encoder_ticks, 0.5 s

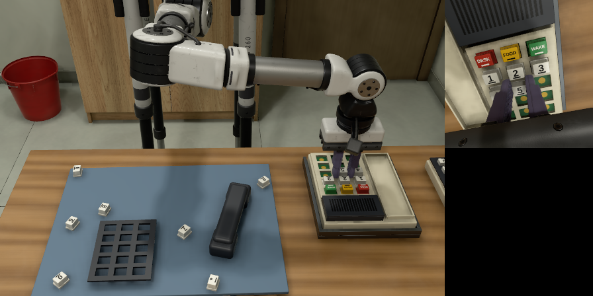R joints 12 103 -93 105 -78 83 93, 613 321 54, 0 0 -100, -1 -100 0, 19. Torso joints 573. Base. Camera 1336 58 725, -77 2 -64, 2 100 0
2184,3220,984,3242,1159,2996,3101,19,573,0,0,2048

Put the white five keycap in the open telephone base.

2183,3218,982,3242,1156,2994,3102,34,572,0,0,2048
